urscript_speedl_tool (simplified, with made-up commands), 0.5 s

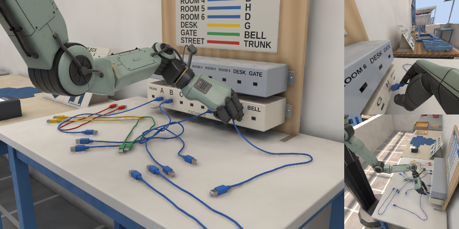R 165 287 997, 48 77 43, 65 2 -76, 15, tips 19 33 149, 20 81 150, 8 52 89, -14 49 79. Base. Camera 366, 0 27 96, 100 2 0

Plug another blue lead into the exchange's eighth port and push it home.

speedl(in_tool([-0.039, -0.027, -0.110, 0.09, -0.08, -0.12]), a=5)
rq_move(221)
set_thumb([0.000, 0.000, 0.000])
set_index([0.002, -0.004, 0.000])
set_middle([0.000, -0.001, -0.003])
set_ring([0.000, 0.000, 0.000])
set_base([0.000, 0.000, 0.000])
